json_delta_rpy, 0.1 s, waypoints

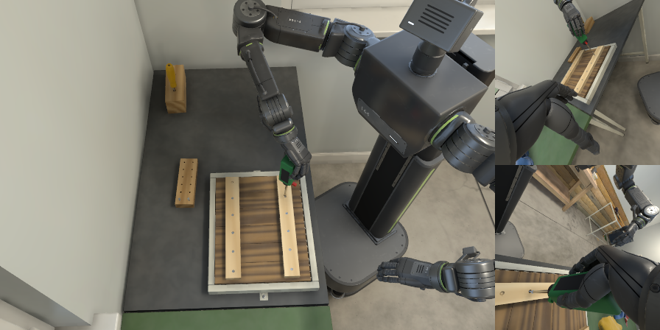R 365 -52 1004, 22 8 -97, -41 91 -2, 37, tips 18 2 104, 20 51 107, 2 51 108, -12 51 103, -28 45 93. L 330 342 1018, 0 0 -100, -50 87 -1, 81, tips 13 10 103, 18 -89 104, 3 -90 105, -11 -90 102, -24 -88 86. Base. Camera 808 406 1993, -28 -46 -84, -85 53 0

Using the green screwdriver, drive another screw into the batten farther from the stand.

{"right": {"position": {"x": -8.4, "y": 1.9, "z": -9.2}, "rotation": {"roll": 0.5, "pitch": -0.2, "yaw": -0.2}, "grip": 0.28, "thumb": {"thumb_x": 0.9, "thumb_y": 14.3, "thumb_z": -1.5}, "index": {"index_x": -2.2, "index_y": -11.0, "index_z": -3.6}, "middle": {"middle_x": 1.0, "middle_y": -5.3, "middle_z": -1.7}, "ring": {"ring_x": 0.9, "ring_y": -5.7, "ring_z": -2.0}, "little": {"little_x": 5.4, "little_y": -0.7, "little_z": -0.3}}, "left": {"position": {"x": 1.8, "y": -0.5, "z": -0.5}, "rotation": {"roll": 0.3, "pitch": 0.3, "yaw": 0.3}}, "base": {"forward": 0.2, "left": 0.7, "turn_left": 0.0}}
